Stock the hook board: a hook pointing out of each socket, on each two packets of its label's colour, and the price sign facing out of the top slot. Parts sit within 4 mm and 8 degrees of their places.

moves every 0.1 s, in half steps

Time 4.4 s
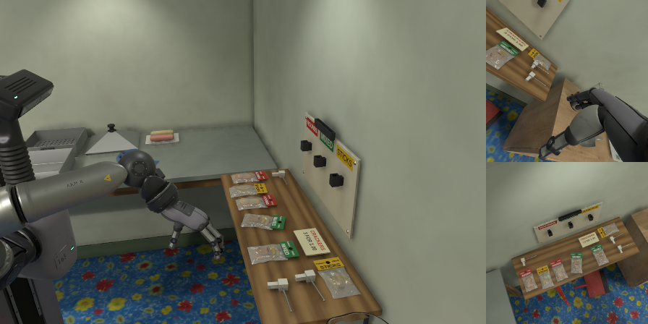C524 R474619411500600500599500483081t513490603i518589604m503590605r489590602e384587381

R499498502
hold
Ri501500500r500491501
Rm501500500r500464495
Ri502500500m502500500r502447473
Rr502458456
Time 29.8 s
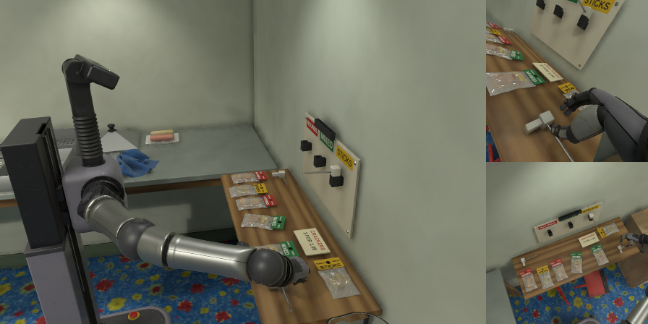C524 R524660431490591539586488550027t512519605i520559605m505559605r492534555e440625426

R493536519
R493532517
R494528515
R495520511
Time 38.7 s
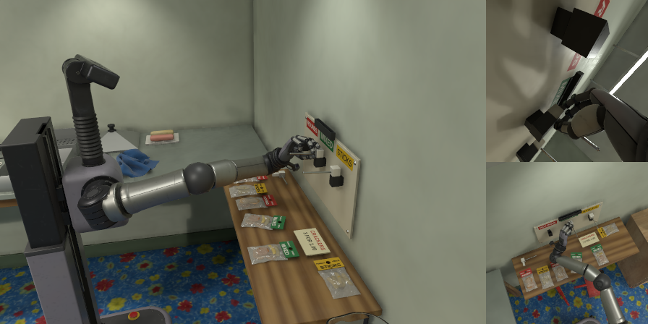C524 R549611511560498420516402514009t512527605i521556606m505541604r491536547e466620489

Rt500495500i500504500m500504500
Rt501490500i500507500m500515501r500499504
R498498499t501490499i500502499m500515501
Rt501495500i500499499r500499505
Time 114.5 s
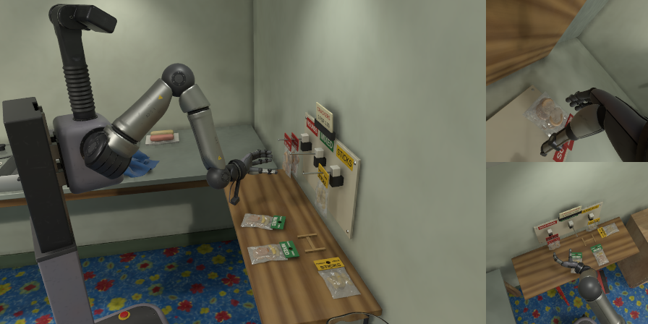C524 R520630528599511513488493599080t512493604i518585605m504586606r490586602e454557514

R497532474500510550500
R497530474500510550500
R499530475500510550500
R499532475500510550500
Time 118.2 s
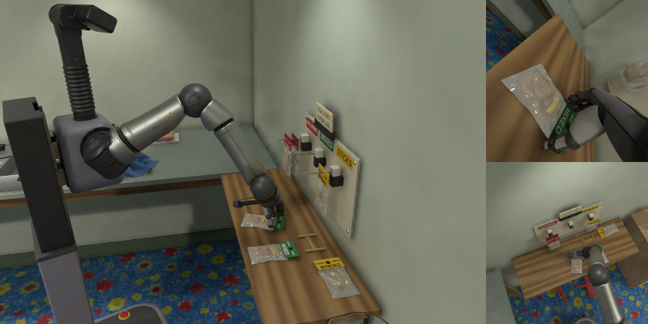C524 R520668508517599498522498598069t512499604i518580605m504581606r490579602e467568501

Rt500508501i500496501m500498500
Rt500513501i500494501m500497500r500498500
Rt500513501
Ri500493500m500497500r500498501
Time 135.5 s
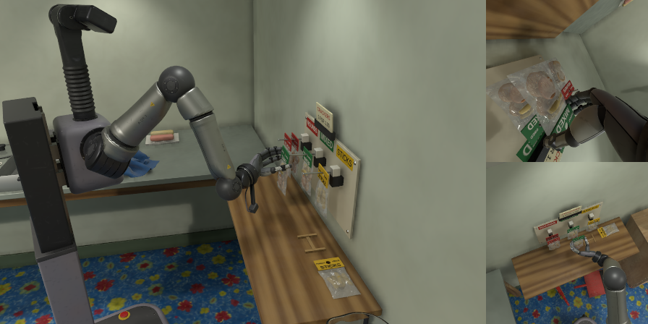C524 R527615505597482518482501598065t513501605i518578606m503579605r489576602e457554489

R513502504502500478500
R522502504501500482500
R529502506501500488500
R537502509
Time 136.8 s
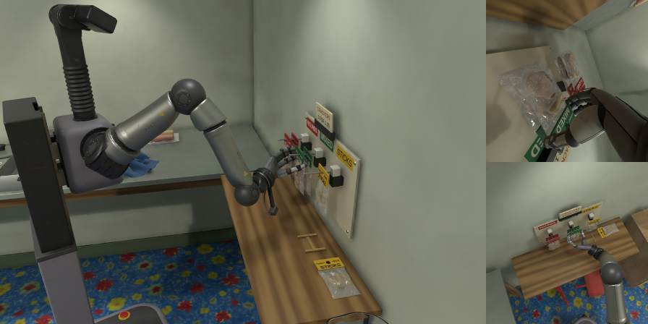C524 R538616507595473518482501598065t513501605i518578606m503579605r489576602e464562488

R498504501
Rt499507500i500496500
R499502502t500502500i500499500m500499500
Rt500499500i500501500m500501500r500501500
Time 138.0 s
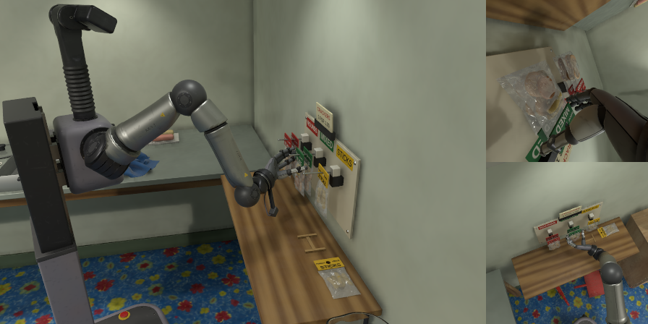C524 R538617508595473518482501598081t513493604i518586605m503586605r489586603e464563489

hold
R474504497t500503501r501500500
R450512492t500508502i500497501m500498500
R423522484501502504500t500501500i500499500m500499500e491488487
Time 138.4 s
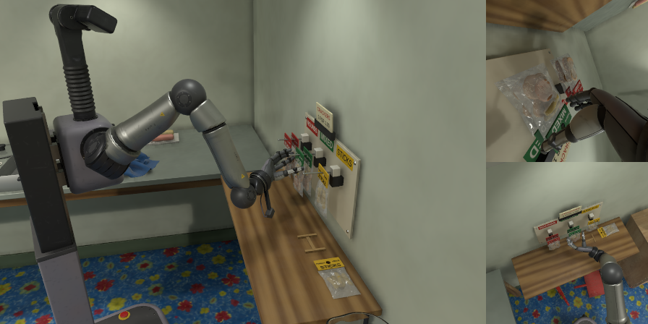C524 R534618507595473518482501598076t513497605i518585606m503585605r490586603e464562488

R413528477502504509500t500504501i500497501m500498500
R422530469504506522500t500496499i500501500m500501500
R438528461507510533500i500503499
R456528458509512542500i500502499m500501500
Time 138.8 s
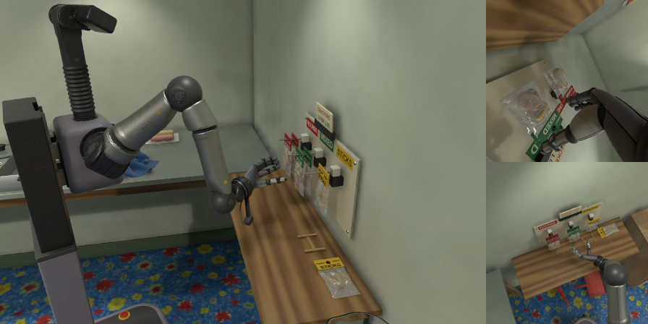C524 R523623501598484514486497599078t513494605i518584606m503586605r490586603e462559486

R467526455509516546500
R476526453509516546500i500503499
R480524453509516546500
R485524452511516547500
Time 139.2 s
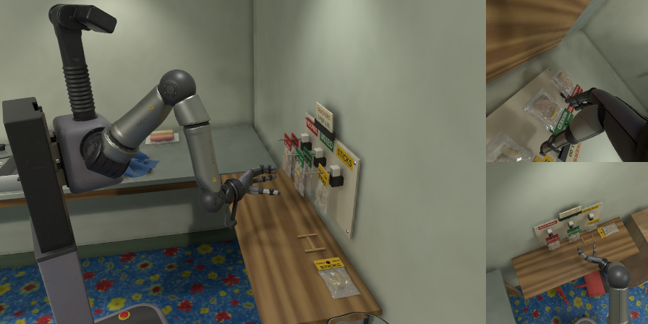C524 R519628494600508505496490599079t513493604i518583606m503586605r490586603e459555485

R489522453511518547500
R493520452511520547500
R495520453511520547500
R499520452514520546500
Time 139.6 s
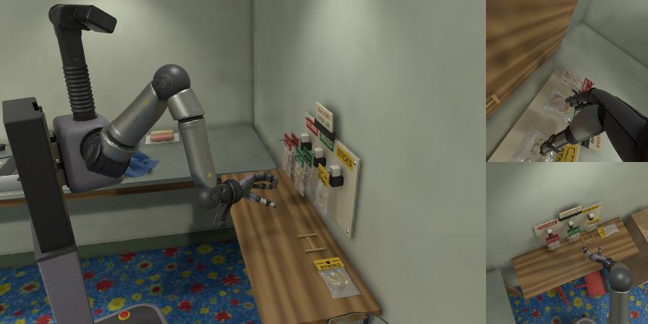C524 R518633486594533497509484598079t513493604i518583606m503586605r490586603e455552485

R502518451514520546500
R508518450514522546500
R510516451514522544500
R514518452514522544500
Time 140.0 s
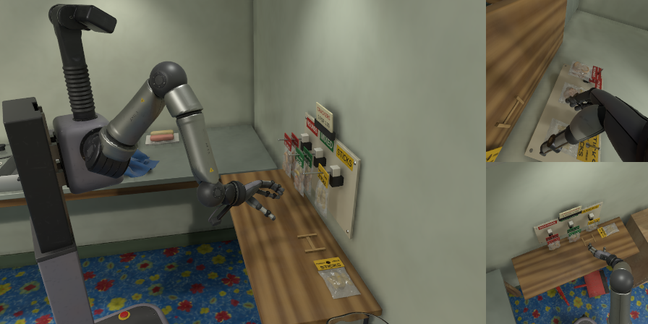C524 R519637478583556490524480595079t513493604i518584606m503586605r490586603e453550485

R516516453515522542500
R520518454517524542500
R524518455517526542500
R527518456517526540500
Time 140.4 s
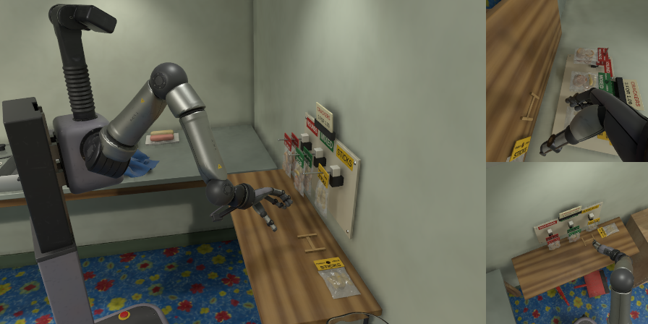C524 R522640470566574487541480589079t513493604i518584606m503586605r490586603e454551484

R530518455517526540500
R532518455520528539500
R535518458520528539500
R538518461520530537500
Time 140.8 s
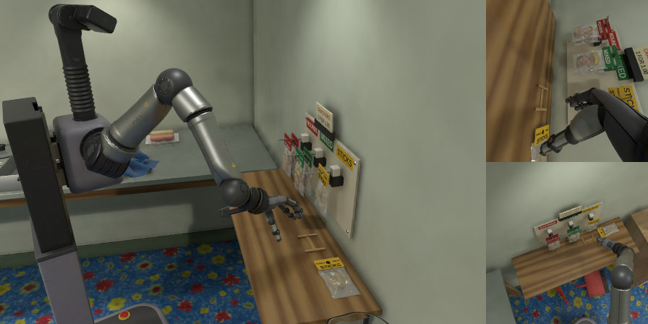C524 R526643464549586487555481581079t513493604i518584606m503586605r490586603e457554482

R540520464521530535500
R544520465522532533500
R545522467524534532500
R549522468524534532500
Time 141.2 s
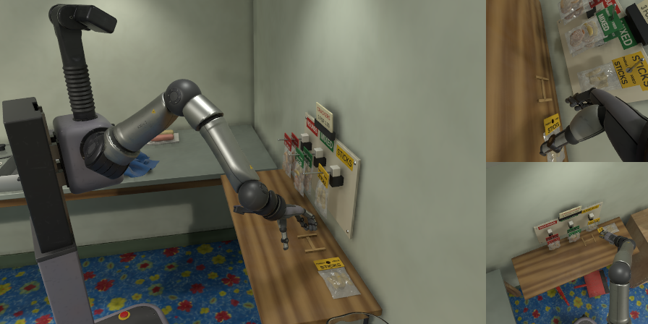C524 R533648458527596492573485567079t513493604i518584606m503586605r490586603e462560481

R550524471525536530500
R553524476523536528500
R554526480524538526500
R554526485524538524500
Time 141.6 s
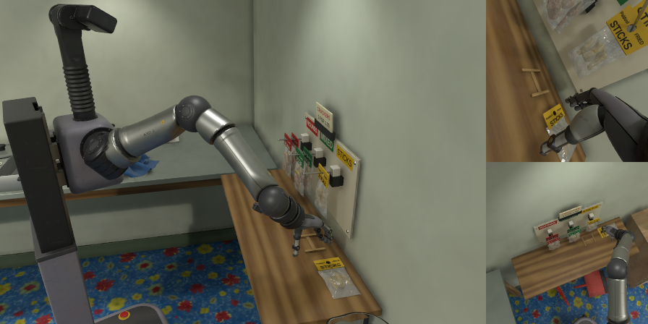C524 R541652454511599501586490550079t513493604i518584606m503586605r490586603e468570480

R555528489525540522500
R556528493524540519500
R553528497522538517500
R546524499519534514500
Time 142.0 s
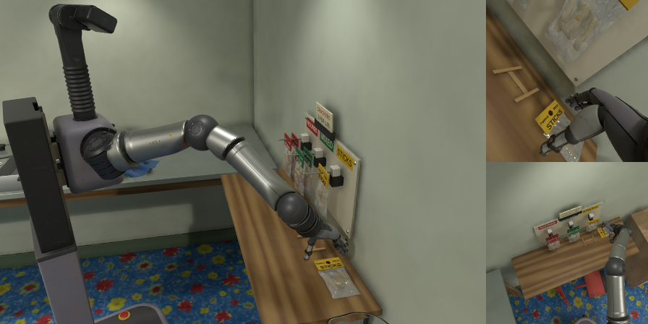C524 R550657453501599512595495530079t513493604i518584606m503586605r490586603e473582478

R535518500516526511500
R523510500510518507500
hold
hold
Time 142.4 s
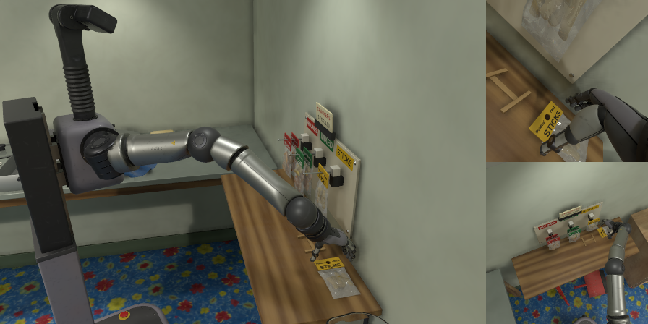C524 R554659453498598518598498521079t513493604i518584606m503586605r490586603e474589476

hold
R498498501
hold
R498500501
R499514504
R498528506
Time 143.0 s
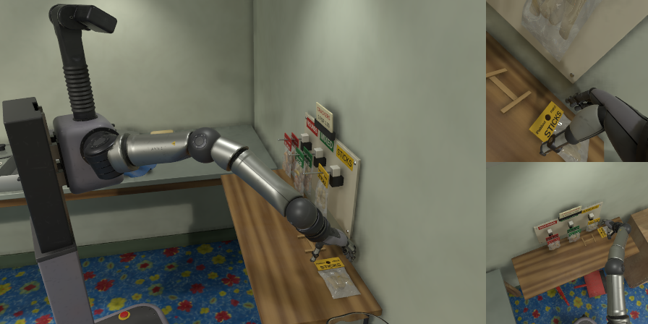C524 R554660454498598518598498521079t513493604i518584606m503586605r490586603e474590476

R498536508
R498536508
R498532508
R498528506
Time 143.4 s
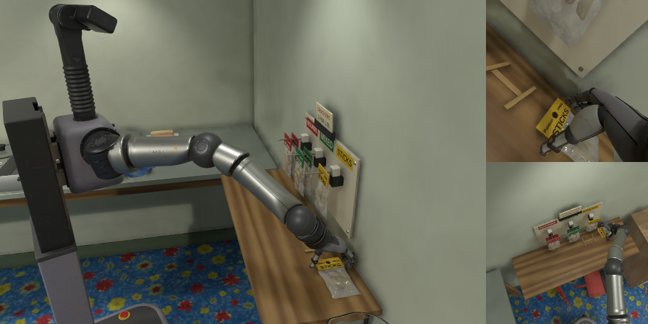C524 R554665455498598518598498521079t513493604i518584606m503586605r490586603e475593476

R499520504
hold
hold
Rt500504500i500500499m500496500r500497500
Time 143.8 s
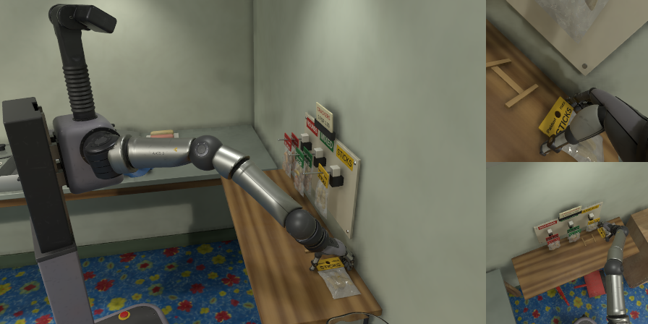C524 R554668455499598518598497521079t513493604i518583606m503586605r490586603e475595476

R498500501500500500500t500505500i500493499m500495500r500491500
Rt500505500m500495500r500496500
Rt500502500i500497499m500494500r500496500
Rt500499500i500508499m500494500r500497500
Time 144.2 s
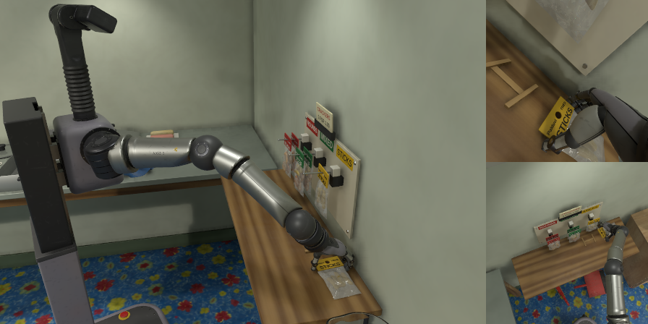C524 R554668455499598518598497521071t513497604i518579605m503582605r490580603e475595476

Rt500499500m500494500
Rt500505501i500495500m500499501r500495500
Rt500511501i500488501m500499501
Rt500515501i500488501m500498501r500499500
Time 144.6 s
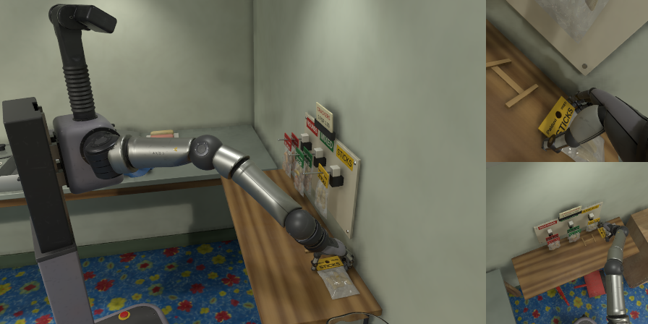C524 R554668455499598518598497521068t513499605i518578606m503580605r490577602e475595476

Rr500499500
Ri500493500m500497500r500498500
Rt500510501
Rm500497500
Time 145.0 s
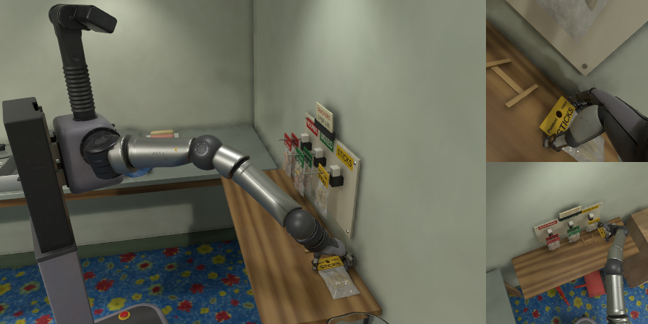C524 R554668455499598518598497521065t513501605i518577605m503579605r490577602e475595476

hold
hold
R491476502
R484450499502504499500e492446506
R472424502510514495500e485412510
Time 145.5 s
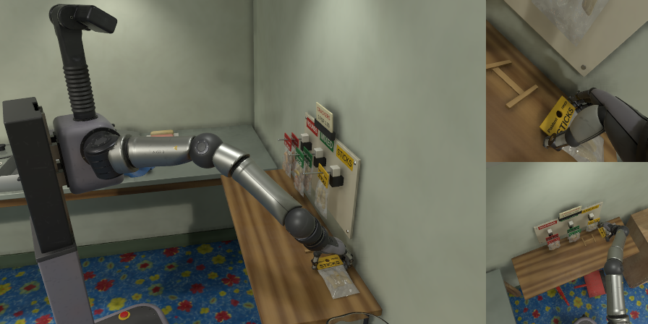C524 R553665455499598518598497520064t513501605i518577605m503577605r490577602e475592477

R462412503517524490500e472390511
R452412507522534488500e464384508
R450416506527538487500
R450422508529540486500
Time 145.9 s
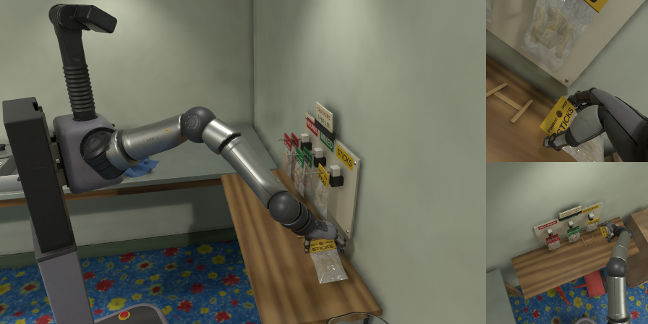C524 R547652456508596527599490504064t513501605i518577605m503577605r490577602e470575478

R451426511530540484500
R451430511530540484500
R452434513530540484500
R454438514530540484500
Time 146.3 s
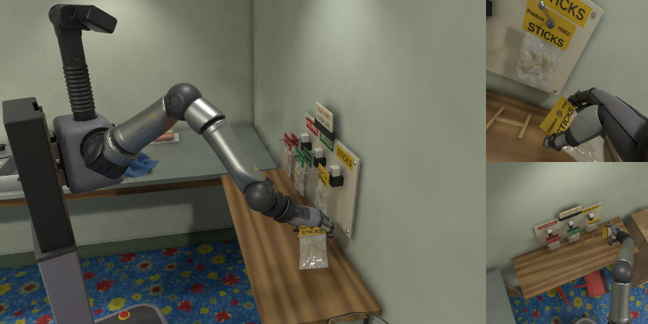C524 R541642457522590538597483484063t513501605i518577605m503577605r490577602e462561478

R458440517530540482500
R460444517531540480500
R461446518531538480500
R463450519531538478500
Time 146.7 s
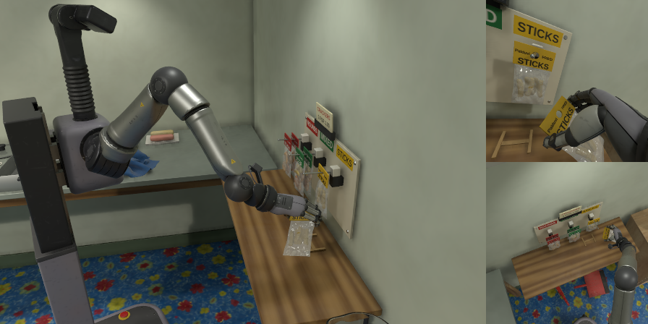C524 R535632460542578546588478457063t513501605i518577605m503577605r490577602e454552479

R467454522531536478500
R469458522534536477500
R472460523534534477500
R475464522533534474500
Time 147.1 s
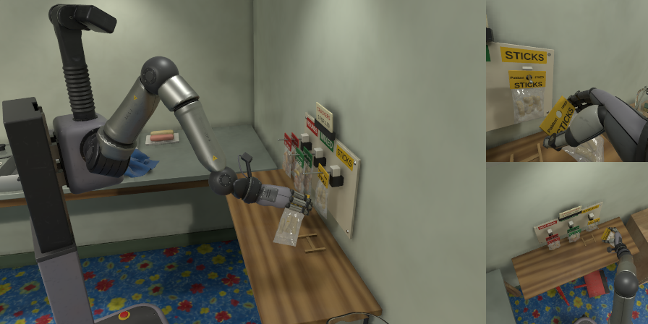C524 R531624463560563549575478437063t513501605i518577605m503577605r490577602e449547483

R479468523533532474500
R483470524533532472500e494494527
R486474525533530472500
R488478526532530470500
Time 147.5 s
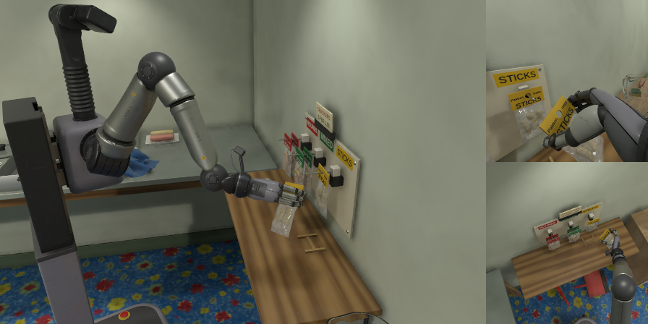C524 R528619467576545547559481422063t513501605i518577605m503577605r490577602e447545487

R493480525532528468500
R495482524532528468500
R500484523533526466500
R503488524533526466500
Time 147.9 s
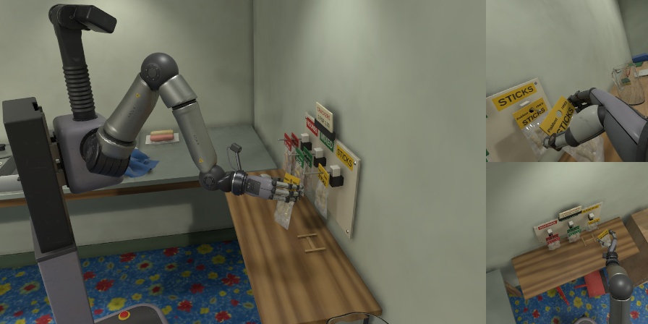C524 R528615470589523540544487411063t513501605i518577605m503577605r490577602e448546488

R507490525533524464500
R512492524531522463500
R515492521529520465500
R520494518525516470500
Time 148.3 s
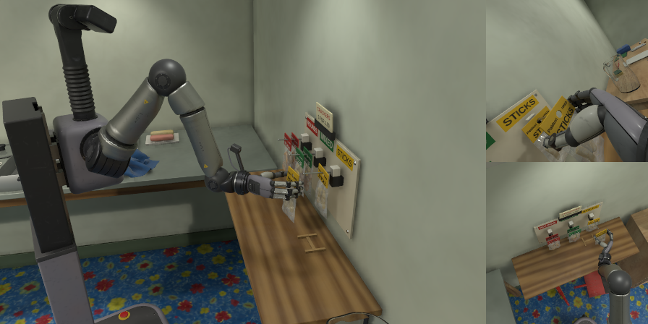C524 R530614473595502532532495405063t513501605i518577605m503577605r490577602e453550487

R521496514519512476500
hold
hold
R501498502
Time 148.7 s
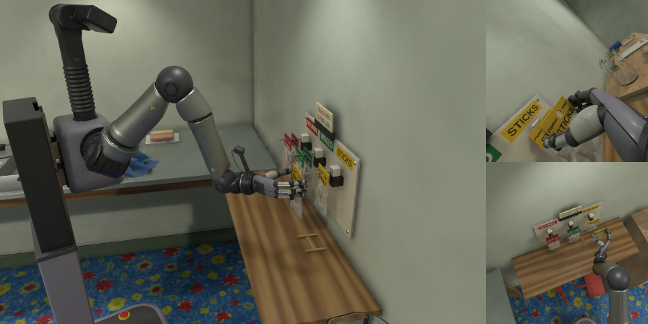C524 R533613475596487525525501403063t513501605i518577605m503577605r490577602e457553486

hold
hold
R511498505501502498500
R523498507499502498500
R535500508
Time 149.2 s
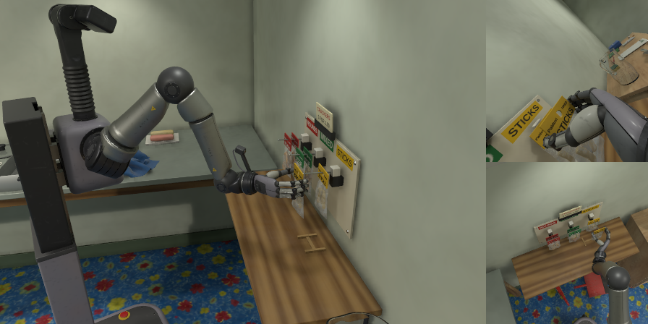C524 R534613475596486524525501403063t513501605i518577605m503577605r490577602e457554486

R541502508498502499500
R545504509
R547502510
R535502508
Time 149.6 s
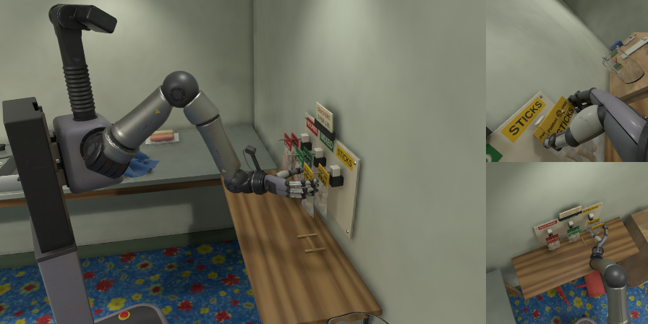C524 R541613476596486524524500403063t513501605i518577605m503577605r490577602e460557487

hold
Rt501509500i499493501m500501500r500497500
hold
hold
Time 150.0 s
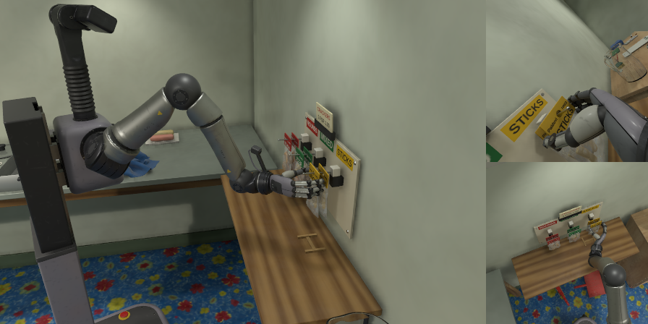C524 R544614477596486524524501403064t514501605i517577605m503577605r490577602e461558487

R498500501501500498500
hold
R499502502501498496500e506508508
R499504502t500507500i500494500e508508509
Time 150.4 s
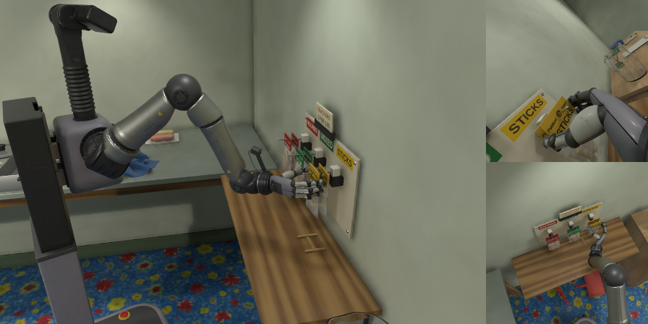C524 R544614477596485524524501403064t514501605i517577606m503578605r490576602e461559487

Rt500502500i500498500r500499500e507508506
R498500501499500498500t500499500i500501500m500501500r500501500
Rt500498500i500503500m500503500r500503500
Rt500497500i500504500m500504500r500504500
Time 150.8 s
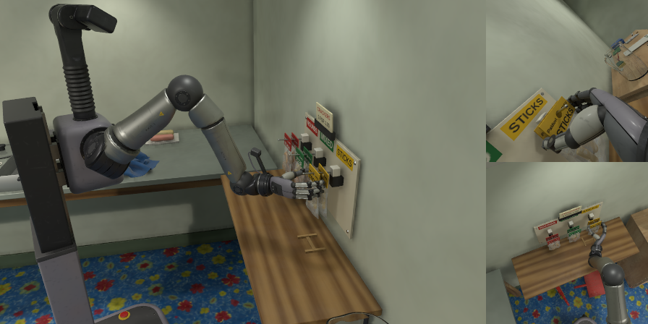C524 R544614477596484524525500403067t514499604i517579605m503578605r490577602e462559488

R498498501t500497500i500504500m500505500r500505500
Rt500495500i500505500m500506500r500507500
Rt499496500i500504500m500505500r500507500
Rr500504500
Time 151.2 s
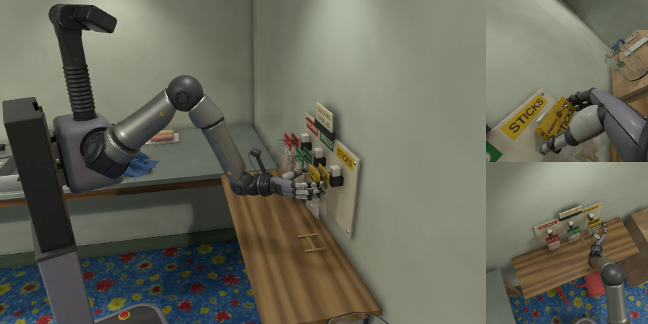C524 R544614477596484524525500403079t513494604i517585605m503585605r489584602e462560488

hold
hold
hold
R480500496
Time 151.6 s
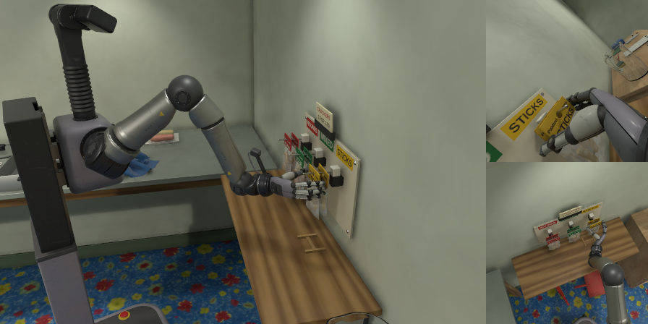C524 R544614477596484524525500403081t513492604i517586605m503586605r489587602e462560488

R459504492
R435508485
R420510483
R412508481
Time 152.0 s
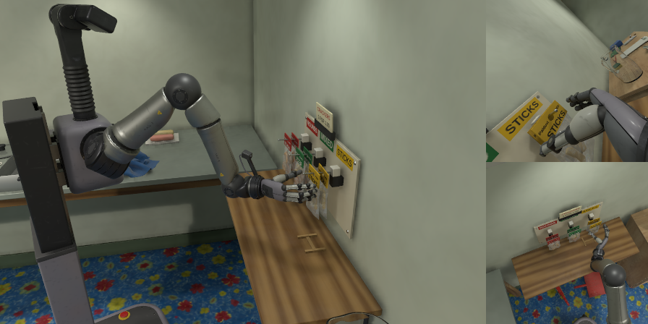C524 R538615475596484524525500403081t513492604i517586605m503586605r489587602e461558487

R407506481
R407502483
R408500486
R418498487
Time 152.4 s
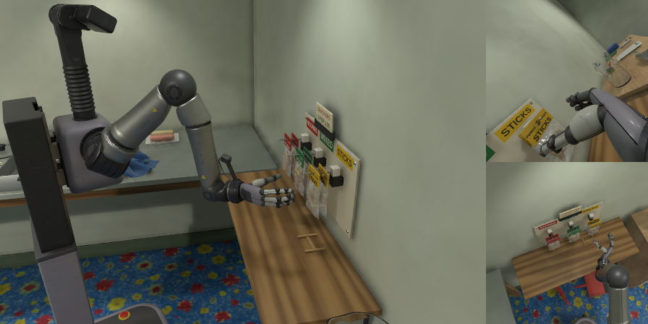C524 R522617472596484524525500403081t513492604i517586605m503586605r489587602e458555485

R432498491
R456498494
hold
hold
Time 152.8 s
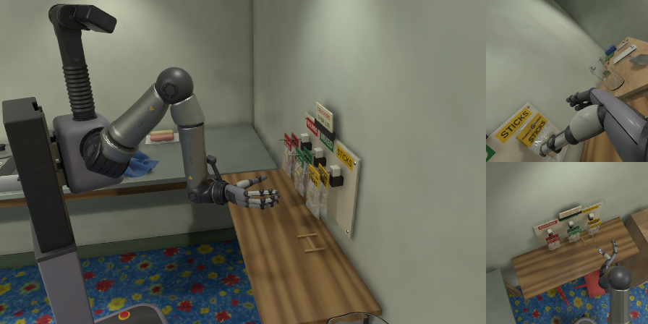C524 R514617471596484524525500403081t513492604i517586605m503586605r489587602e457554484

hold
hold
hold
hold
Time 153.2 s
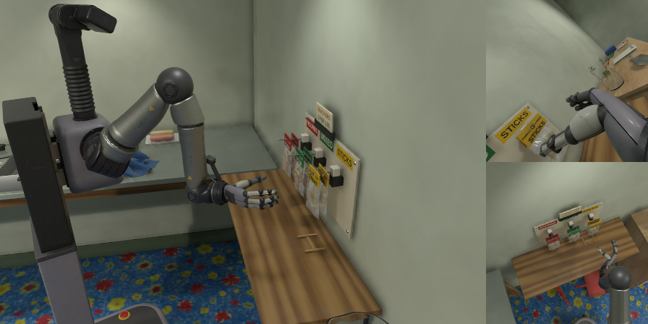C524 R514617470596484524525500403081t513492604i517586605m503586605r489587602e457554484

hold
hold
hold
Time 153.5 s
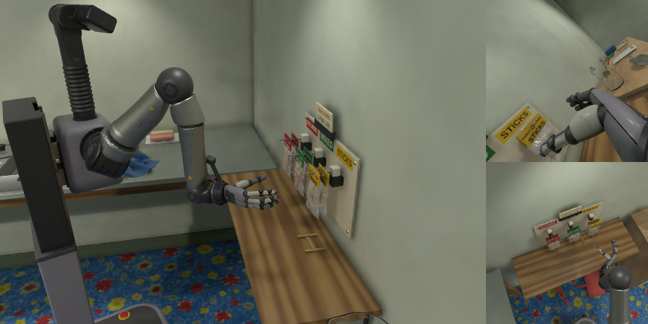C524 R514617470596484524525500403081t513492604i517586605m503586605r489587602e457554484

hold
hold
hold
hold
R498498501
done
